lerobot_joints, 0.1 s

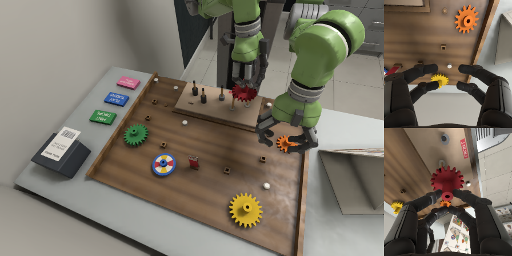R joints -40 -25 82 65 59 -138 -63, 389 101 172, 11 24 -97, -93 37 -1, 16, tips 18 -17 146, 18 15 146, -18 6 143, -18 -6 143. L joints 2 -10 63 67 131 133 40, 555 211 142, 25 0 -97, 0 100 0, 34, tips 19 25 131, 18 -25 131, -18 -25 130, -18 25 131. Torso joints 716. Base. Camera 838 122 596, -48 -26 -84, -35 93 -9
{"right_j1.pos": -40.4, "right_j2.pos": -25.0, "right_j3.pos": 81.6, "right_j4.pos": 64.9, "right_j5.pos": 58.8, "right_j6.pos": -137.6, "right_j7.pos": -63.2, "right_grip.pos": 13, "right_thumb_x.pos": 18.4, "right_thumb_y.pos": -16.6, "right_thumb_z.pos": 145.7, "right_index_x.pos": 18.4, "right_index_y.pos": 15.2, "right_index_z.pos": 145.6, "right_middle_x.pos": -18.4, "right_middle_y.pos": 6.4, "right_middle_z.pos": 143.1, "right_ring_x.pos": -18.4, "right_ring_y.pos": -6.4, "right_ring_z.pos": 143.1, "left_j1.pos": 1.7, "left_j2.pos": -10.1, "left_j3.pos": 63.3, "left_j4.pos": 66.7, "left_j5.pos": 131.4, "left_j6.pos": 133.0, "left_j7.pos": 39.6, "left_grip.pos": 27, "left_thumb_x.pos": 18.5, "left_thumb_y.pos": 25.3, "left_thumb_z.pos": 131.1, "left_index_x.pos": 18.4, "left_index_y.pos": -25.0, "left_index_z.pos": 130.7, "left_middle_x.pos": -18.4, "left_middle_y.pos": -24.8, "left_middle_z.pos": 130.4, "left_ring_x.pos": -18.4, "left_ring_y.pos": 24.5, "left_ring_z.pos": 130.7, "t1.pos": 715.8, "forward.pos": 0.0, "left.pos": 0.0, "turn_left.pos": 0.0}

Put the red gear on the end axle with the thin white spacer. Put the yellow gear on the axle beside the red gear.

{"right_j1.pos": -44.2, "right_j2.pos": -25.5, "right_j3.pos": 81.8, "right_j4.pos": 64.8, "right_j5.pos": 58.2, "right_j6.pos": -136.9, "right_j7.pos": -61.5, "right_grip.pos": 1, "right_thumb_x.pos": 18.4, "right_thumb_y.pos": -8.8, "right_thumb_z.pos": 142.7, "right_index_x.pos": 18.4, "right_index_y.pos": 3.7, "right_index_z.pos": 141.3, "right_middle_x.pos": -18.4, "right_middle_y.pos": 2.6, "right_middle_z.pos": 141.6, "right_ring_x.pos": -18.4, "right_ring_y.pos": -2.7, "right_ring_z.pos": 141.6, "left_j1.pos": 1.6, "left_j2.pos": -10.1, "left_j3.pos": 63.2, "left_j4.pos": 67.0, "left_j5.pos": 131.5, "left_j6.pos": 132.8, "left_j7.pos": 39.9, "left_grip.pos": 27, "left_thumb_x.pos": 18.5, "left_thumb_y.pos": 26.0, "left_thumb_z.pos": 131.1, "left_index_x.pos": 18.4, "left_index_y.pos": -25.1, "left_index_z.pos": 130.6, "left_middle_x.pos": -18.4, "left_middle_y.pos": -25.1, "left_middle_z.pos": 130.5, "left_ring_x.pos": -18.4, "left_ring_y.pos": 24.1, "left_ring_z.pos": 130.3, "t1.pos": 715.8, "forward.pos": -0.1, "left.pos": 0.1, "turn_left.pos": 0.0}
